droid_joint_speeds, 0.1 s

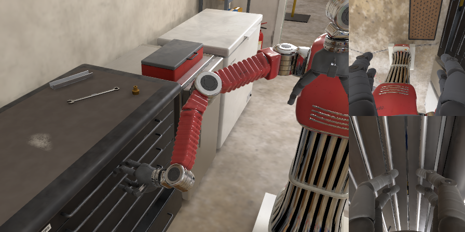R joints 93 40 -124 57 -137 89 -55, 620 -639 790, 0 -93 -36, 0 -36 93, 33, tips 18 -24 147, 18 26 147, -18 26 147, -18 -24 147. L joints 138 0 -97 69 -50 98 -20, 464 -83 1139, 0 0 -100, 0 -100 0, 126, tips 18 74 147, 18 -74 147, -18 -74 147, -18 74 147. Torso joints 321. Camera 1300 -103 1558, -77 -37 -52, -44 90 0

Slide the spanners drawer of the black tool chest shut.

[-0.26, -0.18, -0.04, -0.14, -0.07, 0.04, 0.26, 0.72, 0.000, 0.000, 0.000, 0.000, -0.014, -0.002, 0.000, -0.015, -0.002, 0.000, 0.000, 0.000, 0.00, 0.01, 0.00, 0.01, 0.00, 0.00, 0.00, 0.00, 0.000, 0.000, 0.000, 0.000, 0.000, 0.000, 0.000, 0.000, 0.000, 0.000, 0.000, 0.000, 0.000]
